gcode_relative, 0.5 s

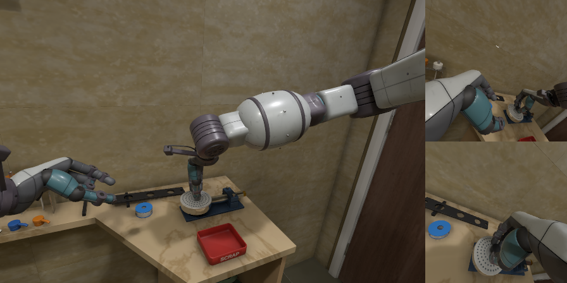R 620 -171 89, 0 -1 -100, 88 -48 0, 19, tips 22 39 153, 34 77 154, 9 78 154. L 578 93 195, -14 -86 -49, -98 18 -4, 29, tips 21 -24 153, 22 -92 154, 8 -54 93. Base. Camera 98 157 476, 76 -56 -33, -57 -82 6

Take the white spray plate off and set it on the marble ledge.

T1 G91 G1 X-1.0 Y-2.0 Z0.0 A-0.1 B0.2 C51.4 S2.9
T1 M100 (thumb) -0.8 3.0 -1.2
T1 M100 (index) -1.0 -2.2 -1.0
T1 M100 (middle) 0.0 -1.1 0.0
T2 G91 G1 X0.0 Y0.0 Z0.0 A0.0 B0.0 C0.0 S29.1
